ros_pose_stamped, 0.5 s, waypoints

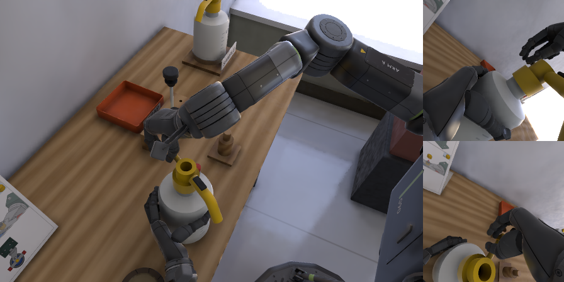R 550 71 246, 0 0 -100, 97 -22 0, 13, tips 15 33 125, 23 60 125, 7 62 125, -10 40 66, -21 39 60. L 489 96 132, 5 -100 0, -100 -5 -1, 96, tips 15 18 119, 21 -115 118, 4 -115 120, -12 -114 117, -28 -107 100. Base. Camera 299 421 821, 24 -58 -78, -89 -45 6
right_pose: {position: {x: 0.5500, y: 0.0708, z: 0.2463}, orientation: {x: 0.782, y: 0.623, z: 0.001, w: 0.000}}
right_gripper: {position: 0.0126}
right_thumb: {thumb_x: 0.0150, thumb_y: 0.0333, thumb_z: 0.1248}
right_index: {index_x: 0.0234, index_y: 0.0603, index_z: 0.1254}
right_middle: {middle_x: 0.0070, middle_y: 0.0615, middle_z: 0.1250}
right_ring: {ring_x: -0.0098, ring_y: 0.0403, ring_z: 0.0663}
right_little: {little_x: -0.0213, little_y: 0.0392, little_z: 0.0596}
left_pose: {position: {x: 0.4886, y: 0.0958, z: 0.1317}, orientation: {x: 0.512, y: -0.488, z: 0.514, w: 0.485}}
left_gripper: {position: 0.0960}
left_thumb: {thumb_x: 0.0146, thumb_y: 0.0178, thumb_z: 0.1194}
left_index: {index_x: 0.0208, index_y: -0.1148, index_z: 0.1183}
left_middle: {middle_x: 0.0041, middle_y: -0.1150, middle_z: 0.1199}
left_ring: {ring_x: -0.0121, ring_y: -0.1137, ring_z: 0.1174}
left_little: {little_x: -0.0284, little_y: -0.1067, little_z: 0.1002}
base: {forward: 0.0000, left: 0.0000, turn_left: 0.000}

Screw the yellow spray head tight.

right_pose: {position: {x: 0.5301, y: 0.0549, z: 0.2763}, orientation: {x: 0.744, y: 0.668, z: 0.002, w: 0.000}}
right_gripper: {position: 0.0374}
right_thumb: {thumb_x: 0.0151, thumb_y: 0.0186, thumb_z: 0.1244}
right_index: {index_x: 0.0234, index_y: 0.0752, index_z: 0.1254}
right_middle: {middle_x: 0.0062, middle_y: 0.0751, middle_z: 0.1254}
right_ring: {ring_x: -0.0099, ring_y: 0.0405, ring_z: 0.0656}
right_little: {little_x: -0.0207, little_y: 0.0393, little_z: 0.0593}
left_pose: {position: {x: 0.4885, y: 0.0960, z: 0.1318}, orientation: {x: 0.516, y: -0.482, z: 0.515, w: 0.485}}
left_thumb: {thumb_x: 0.0128, thumb_y: 0.0117, thumb_z: 0.1214}
left_index: {index_x: 0.0202, index_y: -0.1132, index_z: 0.1193}
left_middle: {middle_x: 0.0041, middle_y: -0.1140, middle_z: 0.1208}
left_ring: {ring_x: -0.0122, ring_y: -0.1099, ring_z: 0.1187}
left_little: {little_x: -0.0290, little_y: -0.1060, little_z: 0.1012}
base: {forward: 0.0000, left: -0.0004, turn_left: 0.000}
